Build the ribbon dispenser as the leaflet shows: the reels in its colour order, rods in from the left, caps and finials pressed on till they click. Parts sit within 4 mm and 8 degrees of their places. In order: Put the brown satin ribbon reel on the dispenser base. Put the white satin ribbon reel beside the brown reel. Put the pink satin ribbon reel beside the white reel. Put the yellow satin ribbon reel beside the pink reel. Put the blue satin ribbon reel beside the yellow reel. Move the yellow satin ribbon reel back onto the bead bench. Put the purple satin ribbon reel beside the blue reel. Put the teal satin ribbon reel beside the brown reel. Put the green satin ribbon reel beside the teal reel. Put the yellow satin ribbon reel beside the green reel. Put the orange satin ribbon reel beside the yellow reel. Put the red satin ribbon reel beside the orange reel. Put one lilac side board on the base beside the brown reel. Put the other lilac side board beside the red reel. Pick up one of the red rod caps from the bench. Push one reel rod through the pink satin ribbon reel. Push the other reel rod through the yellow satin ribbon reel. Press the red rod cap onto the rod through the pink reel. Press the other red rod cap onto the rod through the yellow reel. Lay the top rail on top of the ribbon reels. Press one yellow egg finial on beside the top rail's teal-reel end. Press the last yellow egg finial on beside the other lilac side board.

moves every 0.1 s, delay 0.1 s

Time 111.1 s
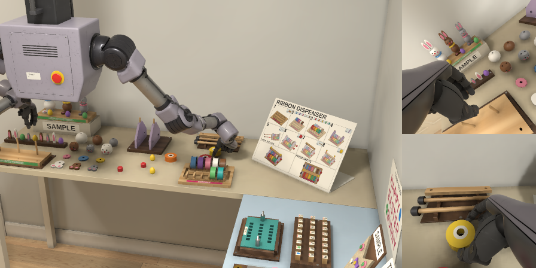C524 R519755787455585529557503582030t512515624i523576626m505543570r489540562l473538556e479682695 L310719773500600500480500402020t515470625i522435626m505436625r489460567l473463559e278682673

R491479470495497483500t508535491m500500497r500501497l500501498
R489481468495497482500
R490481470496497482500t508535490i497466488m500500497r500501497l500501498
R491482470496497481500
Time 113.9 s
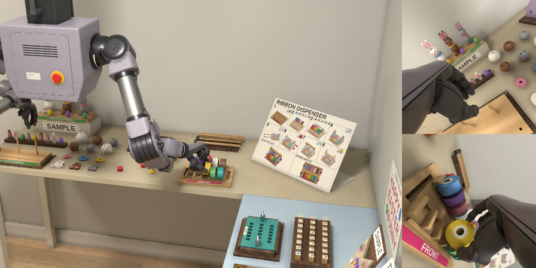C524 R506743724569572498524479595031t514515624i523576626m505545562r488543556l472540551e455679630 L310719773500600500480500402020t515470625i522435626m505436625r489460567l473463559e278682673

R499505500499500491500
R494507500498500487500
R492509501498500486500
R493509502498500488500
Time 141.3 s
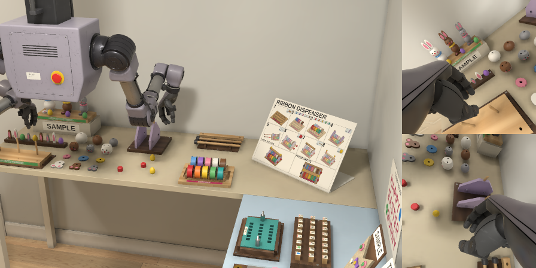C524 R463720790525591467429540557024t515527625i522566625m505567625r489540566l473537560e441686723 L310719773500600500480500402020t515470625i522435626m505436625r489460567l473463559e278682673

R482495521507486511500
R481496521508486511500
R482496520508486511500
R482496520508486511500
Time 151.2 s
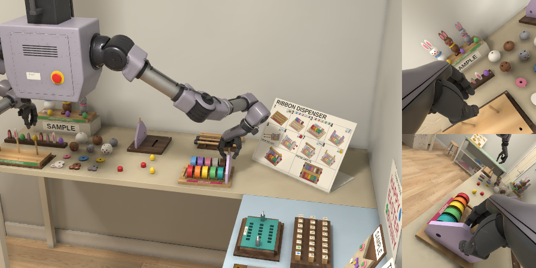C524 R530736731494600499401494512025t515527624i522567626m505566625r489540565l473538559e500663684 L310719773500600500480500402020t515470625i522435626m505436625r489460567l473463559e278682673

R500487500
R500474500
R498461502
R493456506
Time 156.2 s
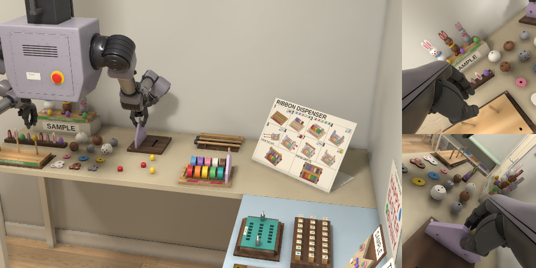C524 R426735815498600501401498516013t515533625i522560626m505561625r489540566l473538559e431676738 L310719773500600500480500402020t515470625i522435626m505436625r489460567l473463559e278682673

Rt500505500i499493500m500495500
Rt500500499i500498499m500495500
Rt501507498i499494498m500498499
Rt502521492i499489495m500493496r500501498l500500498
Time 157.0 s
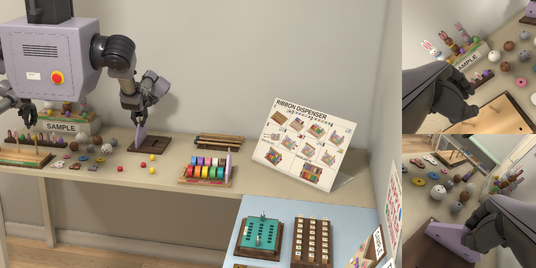C524 R426735815498600501401498516004t514537624i521556626m505556625r489540563l473538557e431676738 L310719773500600500480500402020t515470625i522435626m505436625r489460567l473463559e278682673

R513478489t505533484l500500498
R526481478500499500500r500500497l500500498
R537485468
R540487465499498500500m500485492r500501497l500501498
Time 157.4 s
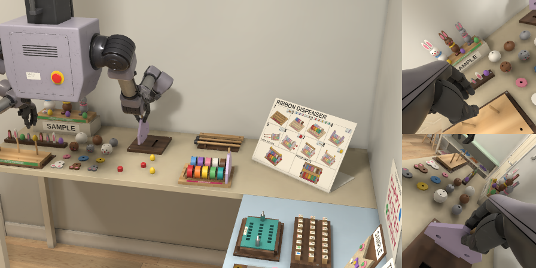C524 R431728811498600501401498516004t514537624i521556626m505556625r489540560l473538555e434680734 L310719773500600500480500402020t515470625i522435626m505436625r489460567l473463559e278682674

R540487465
R540487466
R540487465499499500500r500501499l500501498
R540488465499498500500
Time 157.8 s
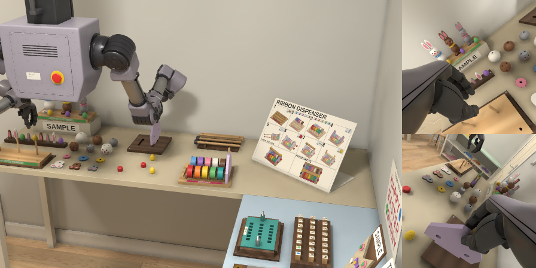C524 R447722796498600501401498514004t514537624i521556626m505555625r488541557l473539553e446686722 L310719773500600500480500402020t515470625i522435626m505436625r489460567l473463559e278682674

R540488466
R541488466500498501500r500501499l500501499
R540488466
R539488466499499501500
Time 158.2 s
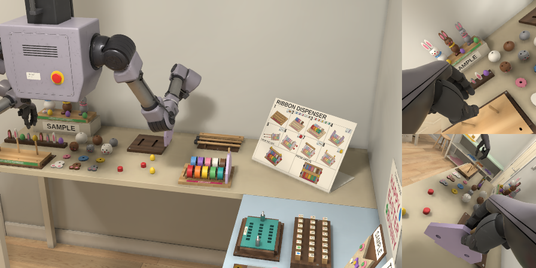C524 R464717782498600501401498512004t514537624i521556626m505555625r488542556l472540551e464686709 L310719773500600500480500402020t515470625i522435626m505436625r489460567l473463559e278682674

R539489466499499500500
R540488466500498500500
R540488466
R538489467499499501500
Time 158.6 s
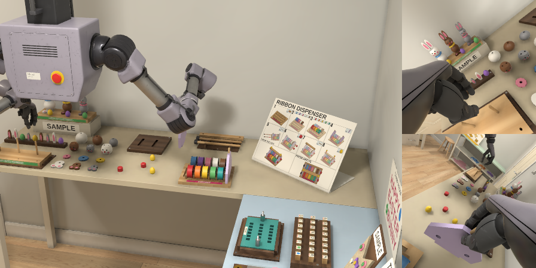C524 R480712768498600501400498510004t514537624i521556626m505556625r488543556l472540550e484679693 L310719773500600500480500402020t515470625i522435626m505436625r489460567l473463559e278682674

R533491471499499501500
R525493478
R516495486
hold
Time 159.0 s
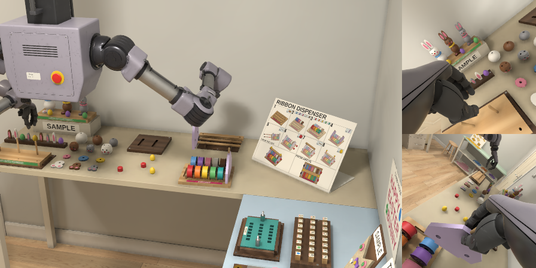C524 R494708756498600500400498508004t514537624i521556626m505556625r488543556l472540550e499665680 L310719773500600500480500402020t515470625i522435626m505436625r489460567l473463559e278682673

hold
R500500501
hold
B496502500
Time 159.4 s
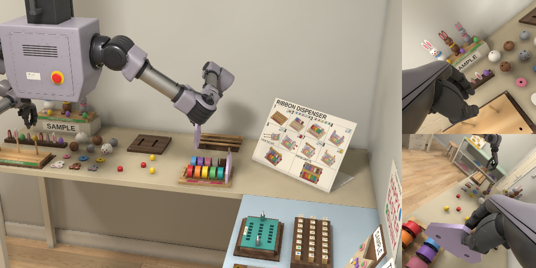C524 R496708755497600500400497508004t514537624i521556626m505556625r488543556l472540550e500663679 L310719773500600500480500402020t515470625i522435626m505436625r489460567l473463559e278682673

B485507499
B470513498
B460518498
B459519498
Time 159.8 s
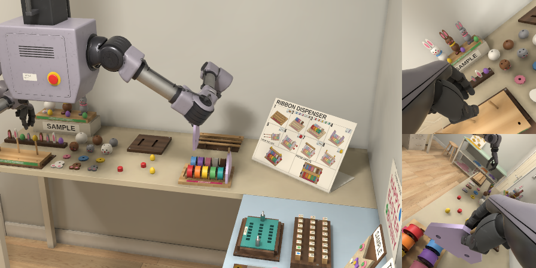C524 R493707750497600500400497508004t514537624i521556626m505556625r488543556l472540550e497663674 L307719769500600500480500402020t515470625i522435626m505436625r489460567l473463559e275682669

R499500499 B467515498
B481509499
hold
hold
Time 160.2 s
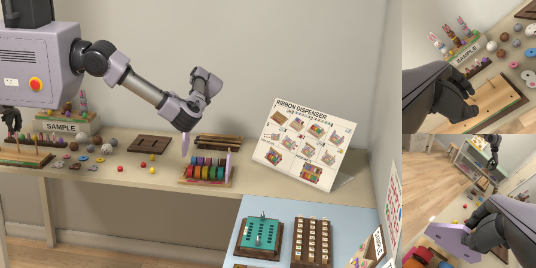C524 R483708735497600500400497509004t514537624i521556626m505556625r488543556l472540550e488663660 L297719756500600500479500402020t515471625i522435626m505436625r489460567l473463559e265682657

hold
hold
hold
hold
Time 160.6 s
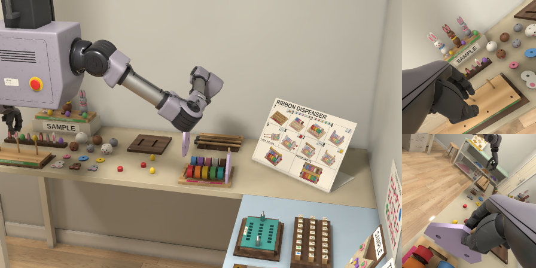C524 R484708736497600500400497509004t514537624i521556626m505556625r488543556l472540550e488663661 L298719757500600500479500402020t515471625i522435626m505436625r489460567l473463559e266682657

R500502500501500500500
R500508499
R500522499502501501500
R500535499504502501500
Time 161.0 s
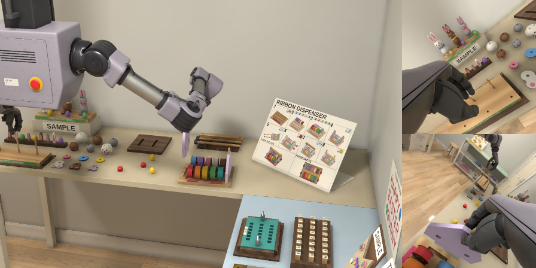C524 R484709736497600501400497509004t514537624i521556626m505556625r488543556l472540550e487663660 L298719757500600500479500402020t515471625i522435626m505436625r489460567l473463559e265682657

R500543499504502501500
R500541498503501501500
R500533500502501501500
R500522500
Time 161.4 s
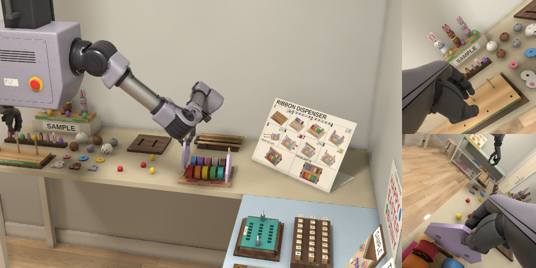C524 R484725736495600506401495511004t514537624i521556626m505556625r488543556l472540550e482671660 L298719756500600500479500402020t515471625i522435626m505436625r489460567l473463559e266682657

R501511500501500499500
hold
hold
R500500500t506532484m500485491
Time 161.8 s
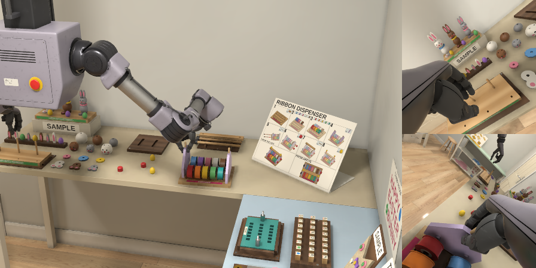C524 R484731736495600507401495511004t514537624i521556626m505556625r488543556l472540550e479673661 L298719757500600500479500402020t515471625i522435626m505436625r489460567l473463559e265682657

hold
hold
R500501501
R500503501499501500500
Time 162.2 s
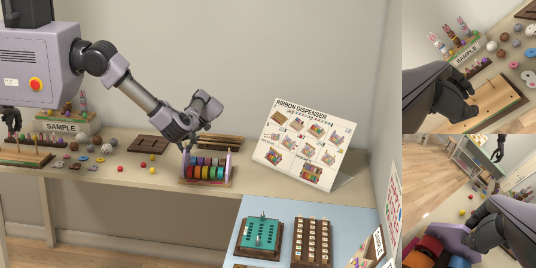C524 R484731736496600507401495511004t515537624i521556626m505555625r488543556l472540550e479673661 L298719757500600500479500402020t515471625i522435626m505436625r489460567l473463559e265682657

R500504501
R500504501498500501500
R501504502496500501500
hold
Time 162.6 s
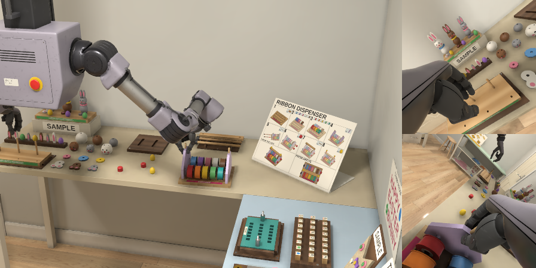C524 R484733736495600505401494512004t515537624i521556626m505555625r488543556l472540550e478675663 L298719756500600500479500402020t515471625i522435626m505436625r489460567l473463559e265682657

hold
hold
R500500500
hold
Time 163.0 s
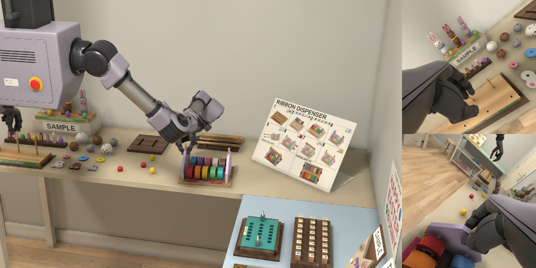C524 R484733737494600503401494512004t515537624i521556626m505555625r488543556l472540550e477675665 L298719757500600500479500402020t515471625i522435626m505436625r489460567l473463559e265682657

R500502502498500500500
R501505503497500500500
R500505503
R500504501
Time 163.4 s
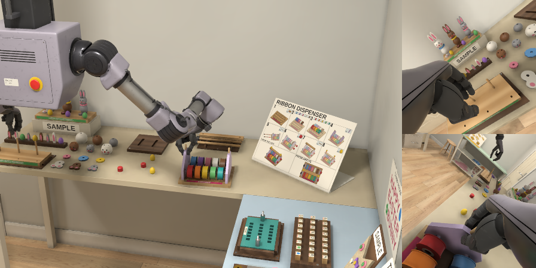C524 R484735738494600500401494512004t515537624i521556626m505555625r488543556l472540550e475677667 L298719757500600500479500402020t515471625i522435626m505436625r489460567l473463559e266682657

hold
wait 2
Rt503517494i499489496m500492496
Rt501500500i500499500m500499500
Rt500499500i500501500m500501500
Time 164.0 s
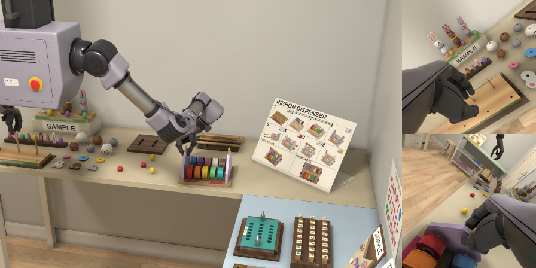C524 R484735738494600500401495512005t515536624i521556626m505556625r488543556l472540550e475677668 L298719757500600500479500402020t515471625i522435626m505436625r489460567l473463559e265682657

hold
Rt500500499i500501499m500501499
Ri500501500m500501500
Rt500496500i501505500m500505500
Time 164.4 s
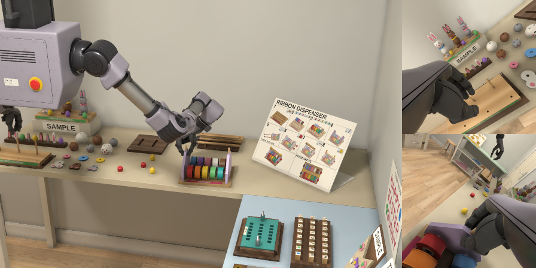C524 R484735738495600500401495512009t515534624i521558626m505557625r488543556l472540550e475677668 L298719757500600500479500402020t515471625i522435626m505436625r489460567l473463559e265682657

Rt500492500i501510499m500508500r500498505l500499504
Rt500490500i501511499m500511500r500499505
Rt500490500i501511499m500512500r500500507l500499504
Rm500508500r500499506l500499504
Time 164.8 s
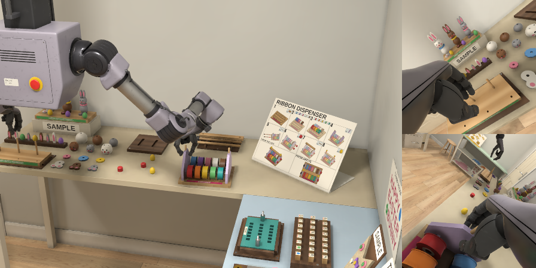C524 R484735738495600500401495512026t515526624i522568625m505567625r488541560l472539554e475677668 L298719757500600500479500402020t515471625i522435626m505436625r489460567l473463559e265682657

Rl500499504
Rr500499503l500499504
Rl500499503
Rr500500501
hold
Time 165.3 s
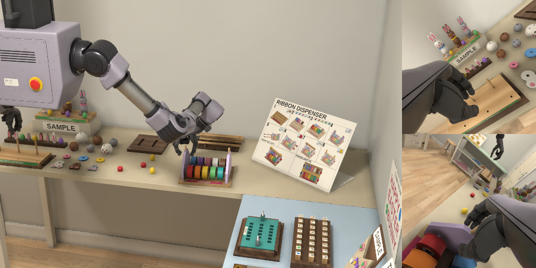C524 R484735738495600500401495512037t515521624i523573625m505573625r489540566l473538559e475677668 L298719757500600500479500402020t515471625i522435626m505436625r489460567l473463559e265682657

R500493500
R500480500
R497466500500499500500
R492455501501498500500
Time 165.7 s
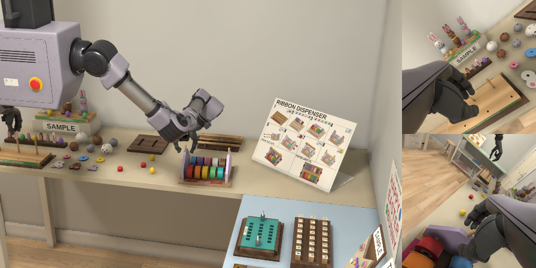C524 R483728738495600500401495512037t515521624i523573625m505573625r489540566l473538560e478674666 L298719757500600500479500402020t515471625i522435626m505436625r489460567l473463559e265682657

R478465502504496501500
R461490504507494501500
R449513505509492501500
R444522506510491500500
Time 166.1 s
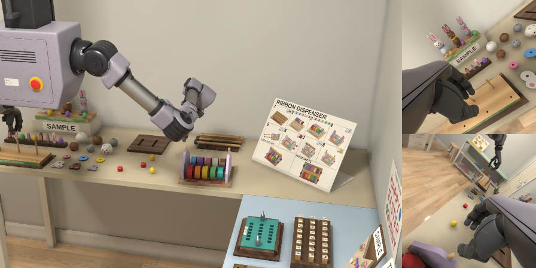C524 R473720739495600507400494505037t515521624i523573625m505573625r489540566l473538560e480672661 L298719757500600500479500402020t515471625i522435626m505436625r489460567l473463559e265682657

R447524505510491500500
R448525505509492500500
R448525505509492500500
R447526506509491500500
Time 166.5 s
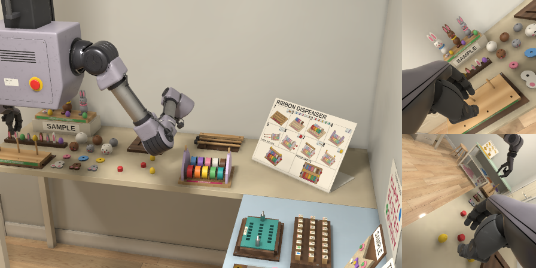C524 R447732742493598521401495490037t515521624i523573625m505573625r489540566l473538560e457689660 L298719757500600500479500402020t515471625i522435626m505436625r489460567l473463559e266682657

R448525506510491500500
R448525506509491500500
R449525505509492499500
R449525505509492499500
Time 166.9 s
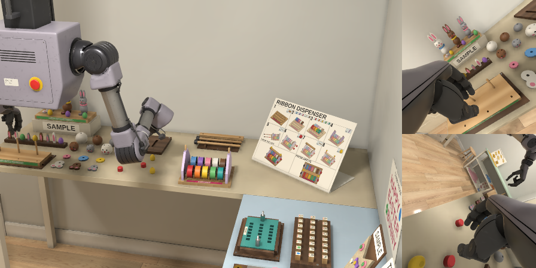C524 R429741745490594531402496478037t515521624i523573625m505573625r489540566l473538560e438697661 L298719757500600500479500402020t515471625i522435626m505436625r489460567l473463559e266682657

R457523504508493499500
R469521503506495500500
R483514502503497500500
R494507501
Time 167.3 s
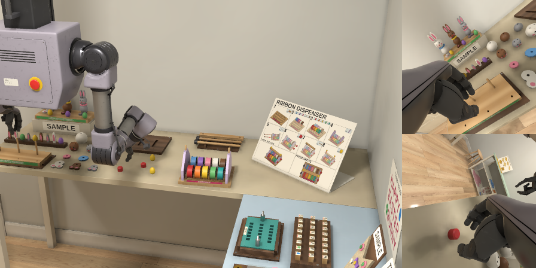C524 R412750746487591540405499470037t515521624i523573625m505573625r489540566l473538560e416699663 L298719757500600500479500402020t515471625i522435626m505436625r489460567l473463559e266682657

hold
hold
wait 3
R501499500
hold
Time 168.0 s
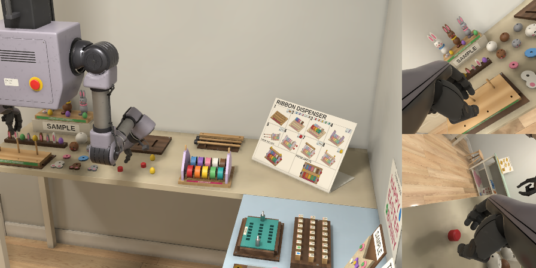C524 R412751747487591540405500469037t515521624i523573625m505573625r489540566l473538560e414699664 L298719757500600500479500402020t515471625i522435626m505436625r489460567l473463559e265682657

hold
hold
R500508500
R500516499501500500500
R499518499
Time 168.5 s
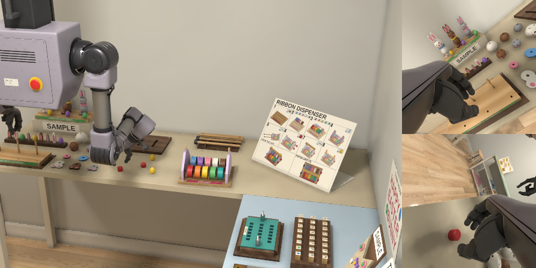C524 R412752747487591540405500469037t515521624i523573625m505573625r489540566l473538560e414699664 L298719757500600500479500402020t515471625i522435626m505436625r489460567l473463559e265682657

R499516499
R500509500
hold
hold
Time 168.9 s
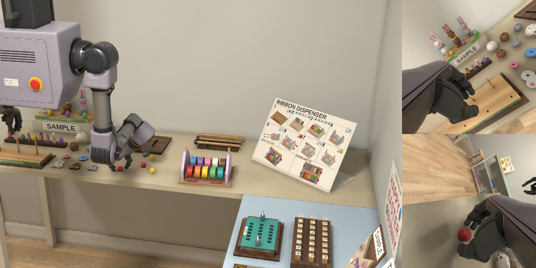C524 R412758746487590540405500469037t515521624i523573625m505573625r489540566l473538560e415699664 L298719757500600500479500402020t515471625i522435626m505436625r489460567l473463559e265682657

hold
Rt500503500i500498500m500497500
Rt500505500i500496500m500496500
hold
Rt500504500i500496500m500496500
Rt500504500i500496500m500496500
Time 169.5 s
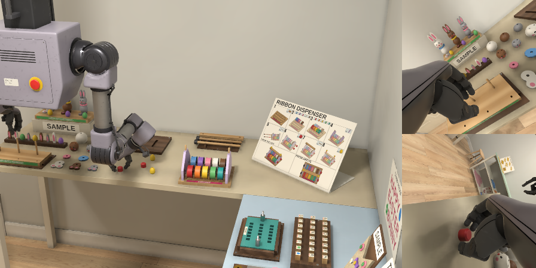C524 R412758746487590540405500469030t515525624i523571625m505569625r489540566l473538560e415699664 L298719757500600500479500402020t515471625i522435626m505436625r489460567l473463559e265682657

Rt500504500i500496500m500496500
Rt500504500i500496500m500496500
Rt500504500i500496500m500496500
Rt500504500i500496500m500496500
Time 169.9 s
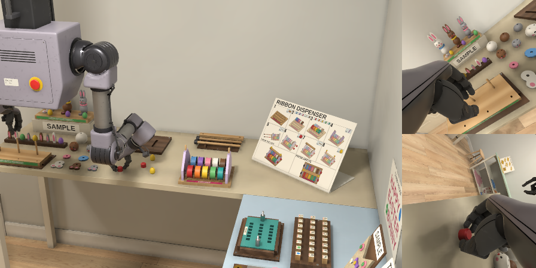C524 R412758746487590540405500469022t515529624i522567625m505565625r489540566l473538560e415699664 L298719757500600500479500402020t515471625i522435626m505436625r489460567l473463559e265682657

Rt500499500i500495500m500501500
Ri500497500m500501500
Rt501513496i500495498m500494497r500500499l500500499
R500501500t503527490i499490496m500488495r500500497l500500497
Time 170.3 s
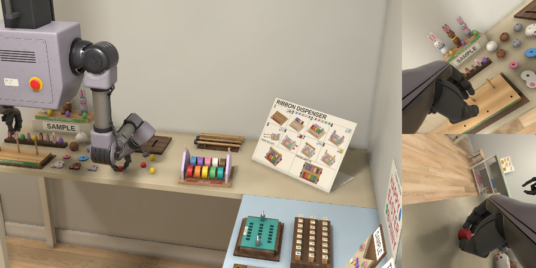C524 R412758746487590540405500469021t515529625i522564626m505564625r489540566l473538560e415699664 L298719757500600500479500402020t515471625i522435626m505436625r489460567l473463559e265682657

Rt504530488i499488495m500486494
R500494501499501500500t503523492i499489497m500489496r500500497 L500499507501498500500
R499483502498502501500r500500497l500500498 L501499520502494500500
R499478506495505502500l500500498 L502498535504490500500
